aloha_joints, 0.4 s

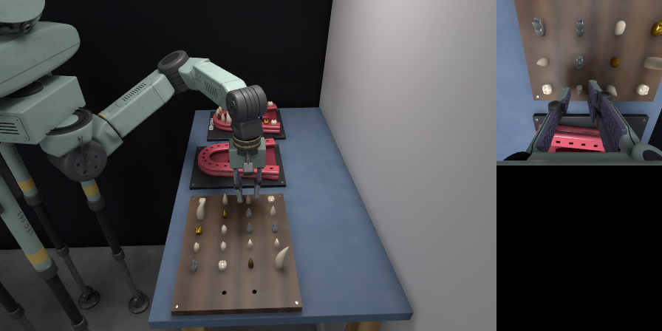R joints -58 111 78 108 67 94 27, 674 -1 37, 0 0 -100, -99 -17 0, 30. Torso joints 570. Camera 770 -622 584, -12 80 -59, 99 14 -1
[-1.012, 1.929, 1.368, 1.890, 1.171, 1.641, 0.470, 0.25, 0.570]

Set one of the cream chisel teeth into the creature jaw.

[-1.013, 1.909, 1.396, 1.911, 1.198, 1.615, 0.463, 0.00, 0.570]
